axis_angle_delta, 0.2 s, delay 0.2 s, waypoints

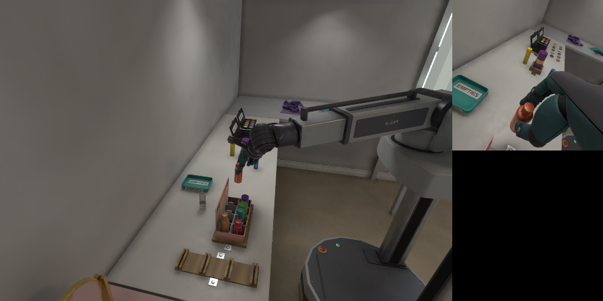R 679 120 921, 32 -2 -95, -2 -100 1, 25, tips 14 26 122, 24 65 123, 6 67 123, -8 30 74, -18 31 66. Base. Camera 602 887 1391, 15 -88 -46, -98 -18 2

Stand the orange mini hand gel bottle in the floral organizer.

position: 0.6 9.9 -0.3; rotation: 0.40 0.02 0.92 0.8; gripper: 1.1; thumb: 0.0 0.3 0.0; index: -0.1 -0.2 0.0; middle: 0.0 0.0 0.0; ring: 0.0 0.0 0.0; little: 0.1 0.0 0.1
base: 0.0 0.0 0.0
